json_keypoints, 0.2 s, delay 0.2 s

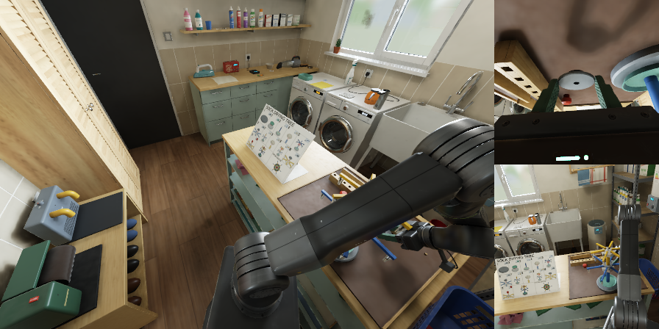R 292 -478 74, 48 34 -81, -58 81 0, 55. Base. Camera -87 8 712, 73 10 -68, 13 -99 0
{"arm": {"points": [234.3, -519.0, 170.6, 313.7, -508.7, 73.7, 270.0, -447.8, 73.4]}, "base": [0.0, 0.0, 0.000]}

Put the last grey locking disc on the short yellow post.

{"arm": {"points": [235.5, -540.9, 278.4, 312.1, -526.3, 181.6, 274.1, -473.6, 181.3]}, "base": [0.1, 0.0, 0.000]}
